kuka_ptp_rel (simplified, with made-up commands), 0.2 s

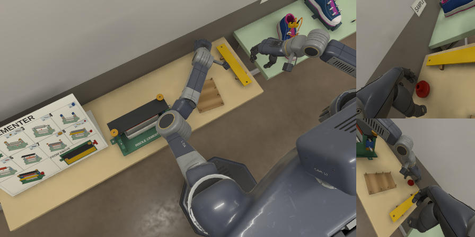R joints 88 77 -94 117 73 -55 6, 421 -280 1025, 0 0 -100, 91 41 1, 37, tips 15 21 125, 24 73 126, 6 73 125, -10 41 66, -22 39 60. L joints -13 58 -65 39 36 -35 9, 628 -151 885, 21 1 -98, -69 71 -14, 69, tips 15 -5 125, 24 -88 125, 6 -89 125, -10 -40 66, -21 -39 60. Torso joints 660. Base. Camera 135 291 1908, 26 -18 -95, -50 -86 2

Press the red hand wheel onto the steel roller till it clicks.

L: PTP_REL {A1 -1.59, A2 -0.12, A3 0.49, A4 -3.78, A5 1.31, A6 2.55, A7 -1.74}
L: GRIP(68.7)
